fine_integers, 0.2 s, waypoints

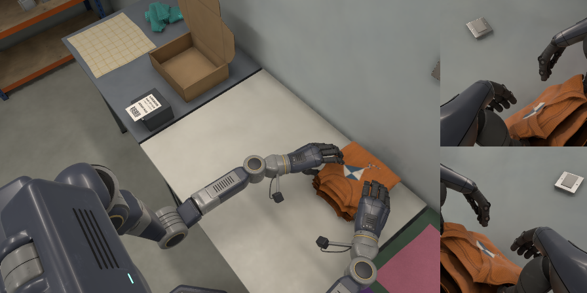R 682 -61 101, 67 41 -62, 52 34 78, 62, tips 15 8 124, 21 85 125, 4 86 125, -13 85 122, -27 88 110. L 679 68 102, 70 -36 -62, -54 30 -79, 62, tips 15 -8 124, 21 -85 125, 4 -86 125, -13 -86 122, -27 -88 109. Base. Camera 158 -199 1046, 27 48 -83, 80 -60 -8
68174,-6147,10058,12010,21870,10420,6233,1476,785,12433,2108,8484,12528,369,8552,12506,-1256,8545,12152,-2716,8792,10956,67902,6833,10157,-12641,21267,-10229,6246,1454,-804,12448,2147,-8548,12511,365,-8552,12514,-1302,-8605,12174,-2749,-8822,10947,0,0,0

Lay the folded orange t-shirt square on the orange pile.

66527,-7265,9941,12071,21924,10408,6658,1491,281,12369,2103,8420,12527,373,8572,12508,-1250,8467,12151,-2751,8701,10956,66270,7923,10024,-12701,21317,-10196,6255,1458,-810,12450,2143,-8569,12511,369,-8571,12516,-1299,-8626,12175,-2702,-8751,10949,35,-59,-1
